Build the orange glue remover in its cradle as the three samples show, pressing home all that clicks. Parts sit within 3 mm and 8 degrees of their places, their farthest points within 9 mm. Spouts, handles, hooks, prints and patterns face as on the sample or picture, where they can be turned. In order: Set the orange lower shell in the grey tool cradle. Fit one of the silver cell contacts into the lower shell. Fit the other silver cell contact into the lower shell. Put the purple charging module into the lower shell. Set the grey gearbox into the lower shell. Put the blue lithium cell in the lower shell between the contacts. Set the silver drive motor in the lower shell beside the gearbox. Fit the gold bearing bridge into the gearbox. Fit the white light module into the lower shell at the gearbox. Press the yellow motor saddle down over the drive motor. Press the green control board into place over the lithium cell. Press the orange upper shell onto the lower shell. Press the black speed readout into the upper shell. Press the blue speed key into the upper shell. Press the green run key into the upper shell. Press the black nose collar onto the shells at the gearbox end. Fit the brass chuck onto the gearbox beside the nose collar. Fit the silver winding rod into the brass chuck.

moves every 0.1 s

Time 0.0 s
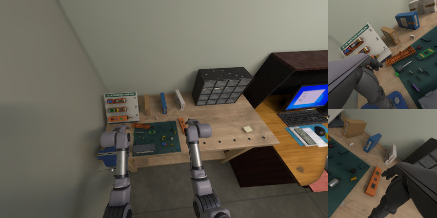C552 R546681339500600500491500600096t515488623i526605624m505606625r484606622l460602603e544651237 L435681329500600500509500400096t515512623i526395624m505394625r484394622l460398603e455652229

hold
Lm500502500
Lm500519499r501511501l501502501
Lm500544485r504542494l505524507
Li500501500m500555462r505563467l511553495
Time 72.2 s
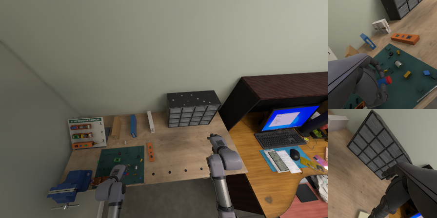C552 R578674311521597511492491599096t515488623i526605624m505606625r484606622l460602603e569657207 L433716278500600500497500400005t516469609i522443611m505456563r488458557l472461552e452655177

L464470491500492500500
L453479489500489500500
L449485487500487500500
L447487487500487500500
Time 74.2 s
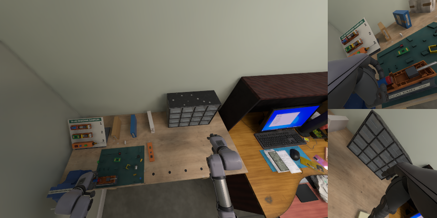C552 R577673310521597510493491599096t515488623i526605624m505606625r484606622l460602603e568656206 L389712268504600500528499404005t516469609i522443611m505455563r488458556l472460551e409641167

L499503500
L499502499500500501500
L499502500500500503500
L501503500499500505500
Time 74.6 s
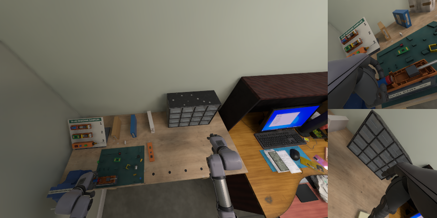C552 R577673310521597511493491599096t515488623i526605624m505606625r484606622l460602603e568656206 L389713268503600500528499404005t516469609i522443611m505455563r488458556l472460551e410642168

L501502500499500505500
hold
L500500500
hold
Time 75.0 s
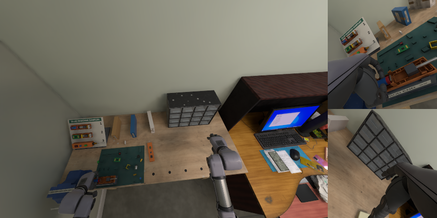C552 R578674311521597511492491599096t515488623i526605624m505606625r484606622l460602603e569657207 L390715267499600499529500404005t515469609i522443611m505455563r488458556l472460551e414644168

hold
L501503499
L501506497
L501505497
hold
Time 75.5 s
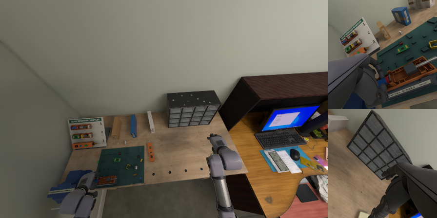C552 R577673311521597511493491599096t515488623i526605624m505606625r484606622l460602603e568656206 L389714268499600500528501404006t515469609i522443610m505455563r488458556l472460551e413644168

hold
L500502499t501491496i499509495
L500500500t500501500i500501500
L500499500i500499500
Lt500501500
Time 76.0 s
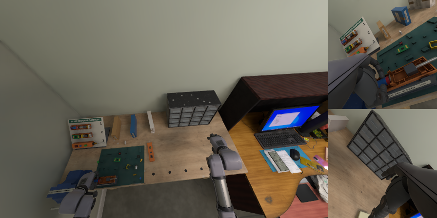C552 R577673310521597510493491599096t515488623i526605624m505606625r484606622l460602603e568656206 L389714268499600499528500404007t515471609i522442610m505455563r488458556l472460551e413644168

L500500500t500501500i500498500
L500498500t500502500
L501488501t500505500i500495500m500500501
L505480502500503500500i501493499m500501505r500502505l500501504
L521484508500513500500t500502499m500500506r500503506l501502505
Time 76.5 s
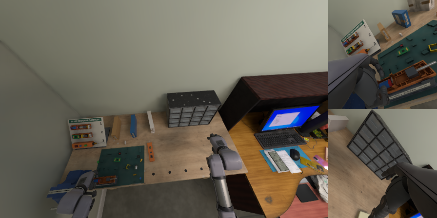C552 R578674311521597511492491599096t515488623i526605624m505606625r484606622l460602603e569657207 L391710268498600500527500404014t515475609i522437610m505456565r488458557l472461552e412643166

L539493514500524499500t500499500m500500506r500502507l501502506
L550502519500534498500t500498500m500500506r500500505l500501504
L553507520499541498500m500501505r500500504l500500503
L552509520499544498500
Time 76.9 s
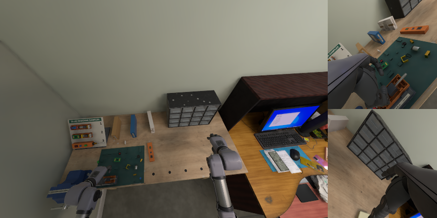C552 R578674311521597511492491599096t515488623i526605624m505606625r484606622l460602603e569657207 L411710275499600499480499402014t515474609i523434610m505456573r489460565l473462558e419649174

L551509520498546497500i500501500r500500501
L551509520498546497500
L552509521498546498500
L553511521498541498500
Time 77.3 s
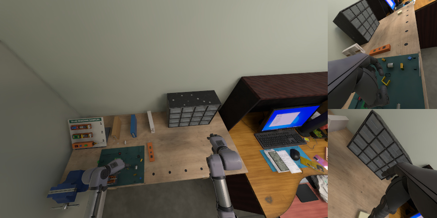C552 R577673310521597511493491599096t515488623i526605624m505606625r484606622l460602603e568656206 L432713284500600497422498437013t515473609i523435610m505457574r489460566l473462559e429654195

L549513519498534498500
L534518513498523499500
L518520506499511500500
L506513501500504500500
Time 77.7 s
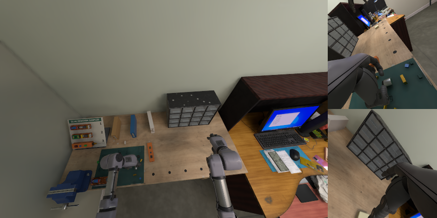C552 R578674311521597511492491599096t515488623i526605624m505606625r484606622l460602603e569657207 L448722290501600494405499468013t515473609i523435610m505457574r489460566l473462559e443655212

hold
hold
hold
L502506500502499501500t500502500i500498500
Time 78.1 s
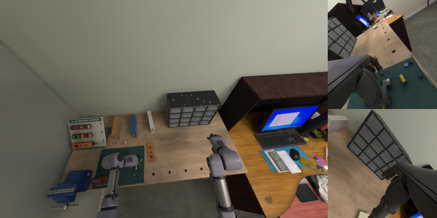C552 R577673310521597511493491599096t515488623i526605624m505606625r484606622l460602603e568656206 L448722290501600495405499470013t515473609i523435610m505457574r489460566l473462559e442654213

L503511501504498501500
L503512500503499500500i500498500
L501510500502500500500
L501506500
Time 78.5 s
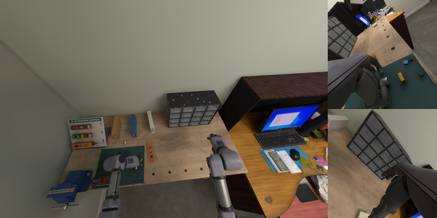C552 R578674311521597511492491599096t515488623i526605624m505606625r484606622l460602603e569657207 L449727290500600499405499468015t515475609i523432610m505457574r489460566l473462559e445656212

hold
hold
hold
Lt500496500i499503500
Lt500494500i499505500
